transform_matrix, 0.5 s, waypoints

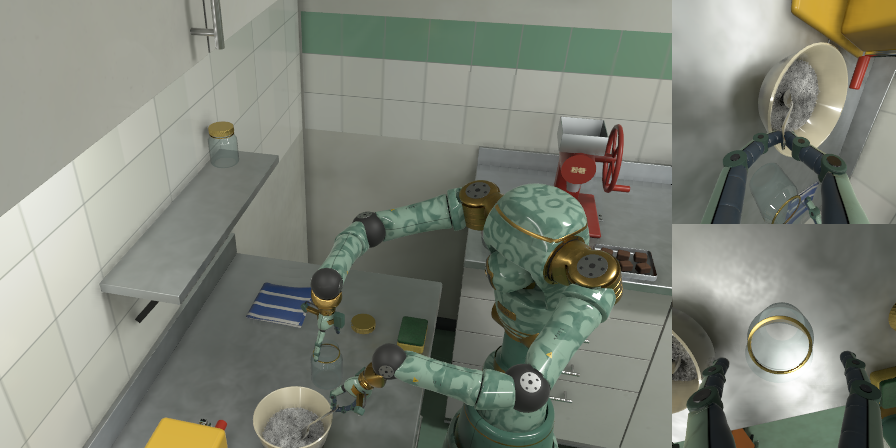R 472 -154 109, 1 0 -100, -86 -50 0, 83, tips 0 -49 96, 0 49 97. L 549 11 108, 48 -36 -80, 64 -48 60, 0, tips 0 4 96, 0 -5 97. Camera 991 763 1118, -43 -72 -55, -86 52 -1
right matrix: 0.503 -0.864 0.005 0.472 -0.864 -0.503 -0.001 -0.154 0.004 -0.004 -1.000 0.109; gripper: 0.083; thumb: 0.000 -0.049 0.096; index: 0.000 0.049 0.097
left matrix: 0.603 0.640 0.475 0.549 0.797 -0.485 -0.359 0.011 0.000 0.596 -0.803 0.108; gripper: 0.000; thumb: 0.000 0.004 0.096; index: 0.000 -0.005 0.097

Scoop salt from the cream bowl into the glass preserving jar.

right matrix: 0.502 -0.865 0.005 0.471 -0.865 -0.502 -0.001 -0.154 0.004 -0.004 -1.000 0.121; index: 0.000 0.050 0.097
left matrix: 0.603 0.613 0.511 0.557 0.798 -0.463 -0.387 0.005 -0.001 0.640 -0.768 0.100; thumb: 0.000 -0.006 0.090; index: 0.000 0.009 0.089
